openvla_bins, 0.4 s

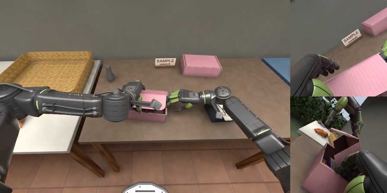R 137 56 645, -57 49 66, -81 -45 -37, 49, tips 14 16 124, 21 79 126, 4 80 125, -12 78 122, -27 80 109. L -17 11 552, 18 40 90, -9 91 -39, 92, tips 15 7 124, 21 -100 126, 4 -100 125, -12 -101 122, -27 -100 105. Base. Head 0 49. Camera 593, 0 -66 -75

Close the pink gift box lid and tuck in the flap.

128 129 129 128 128 128 88 128 128 128 128 127 127 128 126 127 128 128 128 128 128 128 129 122 136 134 128 126 245 128 128 128 128 128 128 128 128 128 128 128 128 128 128 128 128 128 128 128 128
